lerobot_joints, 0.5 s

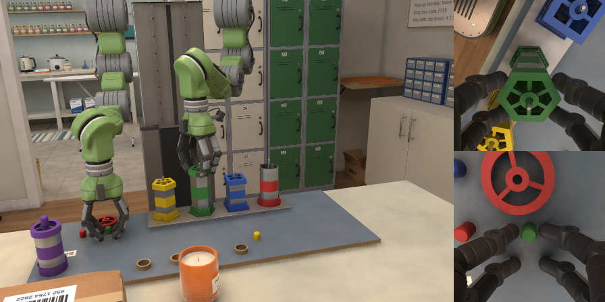R joints 5 -6 47 57 138 121 42, 506 -239 887, 0 0 -100, -2 100 0, 17, tips 18 -17 147, 18 17 147, -18 17 147, -18 -17 147. L joints -28 -13 73 50 125 142 2, 457 -1 1004, 0 0 -100, 87 50 0, 40, tips 18 28 147, 18 -28 147, -18 -28 147, -18 27 146. Torso joints 818. Base. Camera 1380 -141 1335, -93 21 -30, 23 97 -3
{"right_j1.pos": 5.4, "right_j2.pos": -6.3, "right_j3.pos": 47.1, "right_j4.pos": 57.3, "right_j5.pos": 138.3, "right_j6.pos": 120.9, "right_j7.pos": 42.1, "right_grip.pos": 14, "right_thumb_x.pos": 18.2, "right_thumb_y.pos": -16.6, "right_thumb_z.pos": 146.8, "right_index_x.pos": 18.4, "right_index_y.pos": 16.6, "right_index_z.pos": 146.6, "right_middle_x.pos": -18.4, "right_middle_y.pos": 16.6, "right_middle_z.pos": 146.6, "right_ring_x.pos": -18.4, "right_ring_y.pos": -16.6, "right_ring_z.pos": 146.5, "left_j1.pos": -27.8, "left_j2.pos": -13.4, "left_j3.pos": 73.2, "left_j4.pos": 50.1, "left_j5.pos": 124.8, "left_j6.pos": 141.6, "left_j7.pos": 2.3, "left_grip.pos": 32, "left_thumb_x.pos": 18.3, "left_thumb_y.pos": 28.1, "left_thumb_z.pos": 146.9, "left_index_x.pos": 18.4, "left_index_y.pos": -28.2, "left_index_z.pos": 146.6, "left_middle_x.pos": -18.4, "left_middle_y.pos": -27.6, "left_middle_z.pos": 146.5, "left_ring_x.pos": -18.4, "left_ring_y.pos": 27.3, "left_ring_z.pos": 146.4, "t1.pos": 817.6, "forward.pos": 0.0, "left.pos": 0.0, "turn_left.pos": 0.0}

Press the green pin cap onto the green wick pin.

{"right_j1.pos": 5.4, "right_j2.pos": -6.1, "right_j3.pos": 47.0, "right_j4.pos": 57.0, "right_j5.pos": 138.4, "right_j6.pos": 121.0, "right_j7.pos": 41.7, "right_grip.pos": 9, "right_thumb_x.pos": 18.2, "right_thumb_y.pos": -13.4, "right_thumb_z.pos": 146.1, "right_index_x.pos": 18.4, "right_index_y.pos": 14.2, "right_index_z.pos": 146.2, "right_middle_x.pos": -18.4, "right_middle_y.pos": 7.5, "right_middle_z.pos": 146.7, "right_ring_x.pos": -18.4, "right_ring_y.pos": -7.5, "right_ring_z.pos": 146.6, "left_j1.pos": -27.9, "left_j2.pos": -13.3, "left_j3.pos": 75.9, "left_j4.pos": 48.5, "left_j5.pos": 122.9, "left_j6.pos": 144.1, "left_j7.pos": 0.5, "left_grip.pos": 46, "left_thumb_x.pos": 18.3, "left_thumb_y.pos": 37.2, "left_thumb_z.pos": 146.8, "left_index_x.pos": 18.4, "left_index_y.pos": -37.3, "left_index_z.pos": 146.6, "left_middle_x.pos": -18.4, "left_middle_y.pos": -36.8, "left_middle_z.pos": 146.5, "left_ring_x.pos": -18.4, "left_ring_y.pos": 37.3, "left_ring_z.pos": 146.5, "t1.pos": 817.6, "forward.pos": 0.0, "left.pos": 0.0, "turn_left.pos": 0.0}
